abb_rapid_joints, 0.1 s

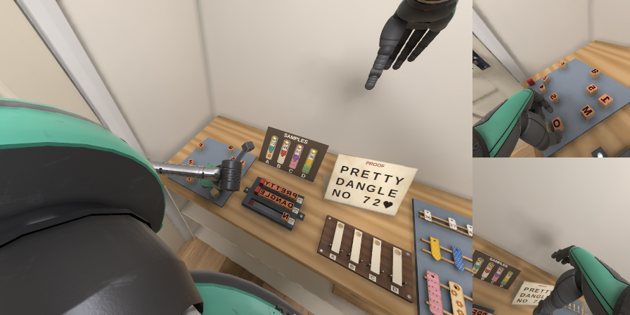R joints 110 11 -85 77 -109 86 -115, 553 52 1225, 0 0 -100, 100 0 0, 96, tips 15 -12 123, 21 106 124, 4 106 125, -13 107 122, -28 104 102. L joints 14 63 -48 128 16 -106 150, 333 325 860, 25 0 -97, 2 -100 1, 23, tips 15 -20 124, 15 -73 125, 6 -43 74, -10 -40 66, -21 -39 60. Torso joints 335. Base. Head 37 46. Camera 83 49 1390, 52 42 -74, 60 -80 -3
T_ROB_R: MoveAbsJ [110.0,11.2,-85.5,76.8,-108.6,86.2,-114.6], vmax, fine, tool0;
T_ROB_R: g_MoveTo 96.0;
T_ROB_R: Set_thumb [15.0,-12.0,123.1];
T_ROB_R: Set_index [21.1,105.6,124.2];
T_ROB_R: Set_middle [4.0,106.3,125.3];
T_ROB_R: Set_ring [-12.5,106.7,121.6];
T_ROB_R: Set_little [-28.1,104.4,102.2];
T_ROB_L: MoveAbsJ [13.7,63.3,-48.3,127.9,16.3,-105.8,149.5], vmax, fine, tool0;
T_ROB_L: g_MoveTo 23.2;
T_ROB_L: Set_thumb [15.0,-20.1,124.2];
T_ROB_L: Set_index [15.3,-73.3,125.4];
T_ROB_L: Set_middle [6.2,-43.4,74.3];
T_ROB_L: Set_ring [-9.7,-40.3,65.9];
T_ROB_L: Set_little [-21.0,-39.3,59.6];
Set_torso [334.6];
Set_base [0.0,0.0,0.0];
Set_head [37.2,45.9];

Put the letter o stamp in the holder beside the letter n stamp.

T_ROB_L: MoveAbsJ [13.2,62.2,-49.2,126.4,14.5,-105.3,150.3], vmax, fine, tool0;
T_ROB_L: g_MoveTo 17.1;
T_ROB_L: Set_thumb [14.9,-23.3,124.1];
T_ROB_L: Set_index [15.3,-68.3,125.4];
T_ROB_L: Set_middle [6.2,-43.6,73.9];
T_ROB_L: Set_ring [-9.7,-40.3,66.0];
T_ROB_L: Set_little [-21.7,-39.4,59.0];
Set_base [-0.1,0.0,0.0];
